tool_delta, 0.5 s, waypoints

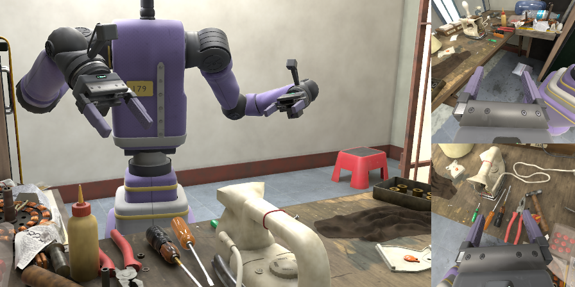R -134 131 664, 60 62 -51, -65 1 -76, 68. L 168 185 1133, -52 19 -83, -80 22 56, 68. Camera 339, 0 23 97, 100 -1 0

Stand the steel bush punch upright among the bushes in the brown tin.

R499500501 L385527522
